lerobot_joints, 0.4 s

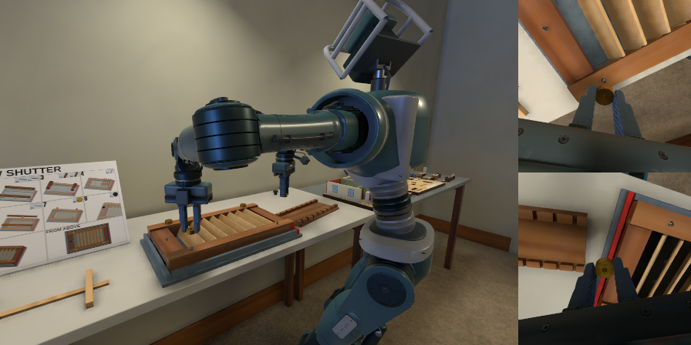R joints 76 14 -83 114 -101 98 -93, 324 10 139, 0 0 -100, -20 98 0, 23. L joints 86 84 -95 113 -94 82 150, 373 406 124, 0 0 -100, -86 -51 0, 23. Torso joints 425. Base. Camera -134 777 388, 59 -78 -19, -80 -60 0
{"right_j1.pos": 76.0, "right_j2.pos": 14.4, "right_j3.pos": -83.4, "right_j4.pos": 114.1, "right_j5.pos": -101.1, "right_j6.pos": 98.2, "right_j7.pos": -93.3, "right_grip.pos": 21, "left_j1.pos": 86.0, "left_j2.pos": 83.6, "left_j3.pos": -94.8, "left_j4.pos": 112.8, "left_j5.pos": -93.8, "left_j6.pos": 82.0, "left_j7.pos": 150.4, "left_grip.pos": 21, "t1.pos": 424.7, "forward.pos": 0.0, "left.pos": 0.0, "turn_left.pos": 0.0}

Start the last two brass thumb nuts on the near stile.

{"right_j1.pos": 79.1, "right_j2.pos": 3.8, "right_j3.pos": -85.2, "right_j4.pos": 108.3, "right_j5.pos": -99.0, "right_j6.pos": 97.4, "right_j7.pos": -119.5, "right_grip.pos": 1, "left_j1.pos": 86.0, "left_j2.pos": 83.7, "left_j3.pos": -94.7, "left_j4.pos": 112.8, "left_j5.pos": -93.8, "left_j6.pos": 82.0, "left_j7.pos": 150.3, "left_grip.pos": 1, "t1.pos": 424.7, "forward.pos": 0.1, "left.pos": 0.3, "turn_left.pos": 0.0}
